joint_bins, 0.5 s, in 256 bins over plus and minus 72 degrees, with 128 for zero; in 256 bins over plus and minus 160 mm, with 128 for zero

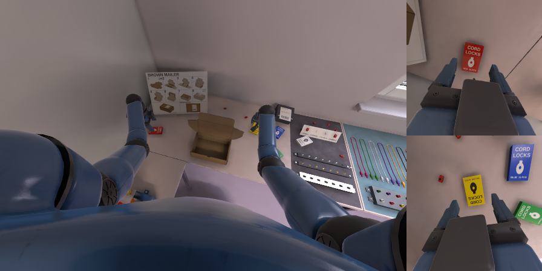R joints 2 31 59 -8 -71 22, 694 -265 95, 33 -15 -93, -39 -92 0, 77. L joints 27 33 58 8 -94 -106, 575 436 94, 3 -14 -99, -98 -19 0, 77. Torso joints 712. Base. Camera 98 12 872, 50 8 -86, 17 -99 0

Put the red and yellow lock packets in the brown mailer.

128 130 125 128 129 128 210 128 130 125 128 129 127 209 128 128 128 128
